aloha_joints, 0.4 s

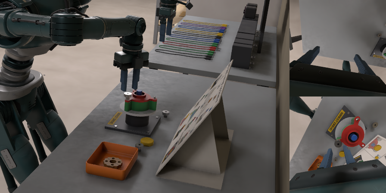R joints 100 31 -100 105 -83 83 111, 428 -93 983, -1 0 -100, 61 79 -1, 35. L joints 112 66 -102 101 -80 97 -145, 440 352 1062, 0 0 -100, 0 -100 0, 110. Torso joints 405. Base. Camera 841 -1533 1540, -22 90 -37, 96 27 8
[1.959, 1.154, -1.774, 1.764, -1.389, 1.691, -2.536, 1.00, 1.746, 0.541, -1.747, 1.833, -1.442, 1.456, 1.929, 0.31, 0.405, 0.000, 0.000, 0.000]

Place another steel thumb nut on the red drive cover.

[1.960, 1.154, -1.774, 1.763, -1.389, 1.692, -2.535, 1.00, 1.740, 0.673, -1.735, 1.711, -1.442, 1.496, 0.942, 0.31, 0.404, 0.000, 0.000, 0.000]
